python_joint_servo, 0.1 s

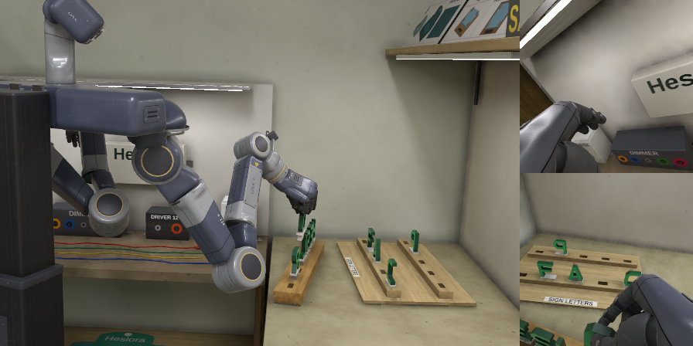R joints 58 38 -44 119 2 -107 79, 471 -395 1078, 50 10 -86, 20 -98 0, 1, tips 16 34 125, 16 57 126, 6 44 67, -10 42 59, -21 40 54. L joints -77 62 47 132 -95 -81 11, 387 228 1182, 34 20 -92, -53 -77 -36, 96, tips 15 12 123, 21 -106 124, 4 -106 125, -13 -107 122, -28 -104 102. Torso joints 634. Base. Camera -951 -915 1462, 89 41 -19, 42 -91 3
right.servo_j([1.007, 0.660, -0.764, 2.082, 0.027, -1.864, 1.374])
right.gripper.move(0.001)
right.move_thumb(0.016, 0.034, 0.125)
right.move_index(0.016, 0.057, 0.126)
right.move_middle(0.006, 0.044, 0.067)
right.move_ring(-0.010, 0.042, 0.059)
right.move_little(-0.021, 0.040, 0.054)
left.servo_j([-1.339, 1.080, 0.812, 2.311, -1.662, -1.418, 0.184])
left.gripper.move(0.096)
left.move_thumb(0.015, 0.012, 0.123)
left.move_index(0.021, -0.106, 0.124)
left.move_middle(0.004, -0.106, 0.125)
left.move_ring(-0.013, -0.107, 0.122)
left.move_little(-0.028, -0.104, 0.102)
torso.move(0.634)
base.move(0.000, 0.000, 0.000)

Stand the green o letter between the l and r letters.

right.servo_j([1.092, 0.497, -0.862, 2.087, -0.061, -1.730, 1.355])
right.gripper.move(0.000)
right.move_thumb(0.016, 0.040, 0.123)
right.move_index(0.017, 0.051, 0.124)
right.move_ring(-0.011, 0.042, 0.059)
left.servo_j([-1.340, 1.076, 0.815, 2.310, -1.660, -1.418, 0.188])
